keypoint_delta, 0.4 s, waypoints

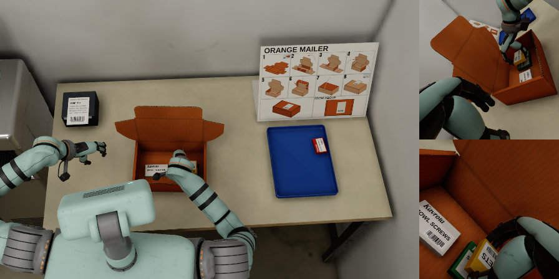R -67 1524 705, 1 100 -1, 1 1 100, 45, tips 13 11 104, 18 68 105, 3 69 105. L -333 1405 676, 12 99 8, -81 14 -56, 39, tips 13 -13 105, 18 -65 105, 4 -66 105. Base. Camera 1572, 2 88 47, 100 -3 0

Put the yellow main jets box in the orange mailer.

R502515499498500515498500486t501517497i500489498m500493498 L500500500496500497503499503t500500500i500500500m500500500
